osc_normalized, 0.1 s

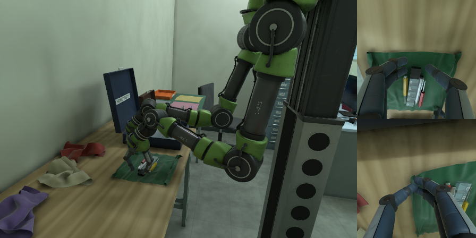R 592 -124 850, -1 0 -100, -100 0 1, 0, tips 0 -6 145, 12 3 147, -12 2 147. L 502 79 871, 0 0 -100, 100 -6 0, 36, tips 0 27 145, 12 -26 146, -12 -26 146. Base. Camera 219 847 1356, 15 -94 -31, -98 -18 5

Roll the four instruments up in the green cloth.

[0.000, 0.000, 0.000, 0.000, 0.000, 0.000, 1.00, 0.000, 0.000, 0.000, 0.000, 0.000, 0.000, 0.000, 0.000, 0.000, -0.003, -0.024, -0.024, 0.000, 0.000, -0.014, 0.43, 0.000, 0.000, 0.000, 0.000, 0.000, 0.000, 0.000, 0.000, 0.000, 0.000, 0.000, 0.000]
